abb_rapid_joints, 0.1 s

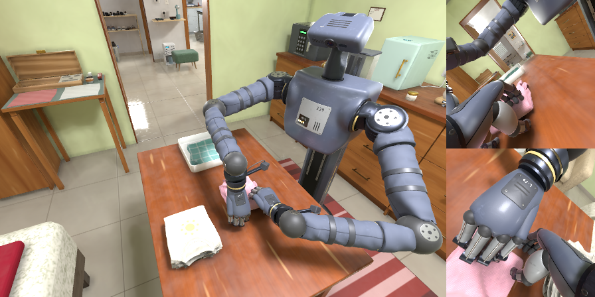R joints 82 11 -91 80 83 -75 -1, 512 24 28, -15 -41 -90, 30 85 -44, 44, tips 15 18 124, 21 76 125, 4 77 126, -12 77 121, -28 79 109. L joints 51 44 -65 98 122 -65 -76, 419 58 28, -14 -41 -90, 30 85 -43, 44, tips 15 -17 124, 21 -76 126, 4 -76 126, -13 -76 122, -28 -79 109. Torso joints 571. Base. Camera 858 382 679, -49 -63 -60, -79 62 0
T_ROB_R: MoveAbsJ [82.3,11.4,-91.4,80.2,83.2,-74.9,-1.4], vmax, fine, tool0;
T_ROB_R: g_MoveTo 43.8;
T_ROB_R: Set_thumb [14.9,17.6,124.1];
T_ROB_R: Set_index [21.3,76.0,125.2];
T_ROB_R: Set_middle [4.0,76.8,125.6];
T_ROB_R: Set_ring [-12.4,76.8,121.2];
T_ROB_R: Set_little [-27.6,78.6,108.9];
T_ROB_L: MoveAbsJ [51.0,43.6,-64.6,97.8,122.1,-65.1,-75.8], vmax, fine, tool0;
T_ROB_L: g_MoveTo 43.6;
T_ROB_L: Set_thumb [14.9,-17.5,124.3];
T_ROB_L: Set_index [21.3,-75.8,125.6];
T_ROB_L: Set_middle [3.7,-76.3,125.5];
T_ROB_L: Set_ring [-12.8,-76.5,121.9];
T_ROB_L: Set_little [-27.6,-78.9,108.9];
Set_torso [571.5];
Set_base [0.0,0.0,0.0];

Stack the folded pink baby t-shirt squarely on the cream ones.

T_ROB_R: MoveAbsJ [82.3,11.5,-91.4,80.4,83.2,-74.9,-1.2], vmax, fine, tool0;
T_ROB_R: g_MoveTo 40.7;
T_ROB_R: Set_thumb [14.9,20.6,124.1];
T_ROB_R: Set_index [21.3,73.6,125.2];
T_ROB_R: Set_middle [4.0,73.3,125.6];
T_ROB_R: Set_ring [-12.4,74.8,121.1];
T_ROB_R: Set_little [-27.6,74.6,108.9];
T_ROB_L: MoveAbsJ [51.1,43.5,-64.7,97.9,122.0,-65.0,-75.6], vmax, fine, tool0;
T_ROB_L: g_MoveTo 39.1;
T_ROB_L: Set_thumb [14.9,-21.5,124.3];
T_ROB_L: Set_index [21.3,-72.3,125.6];
T_ROB_L: Set_middle [3.7,-72.8,125.5];
T_ROB_L: Set_ring [-12.8,-73.0,121.8];
T_ROB_L: Set_little [-27.6,-74.9,108.9];
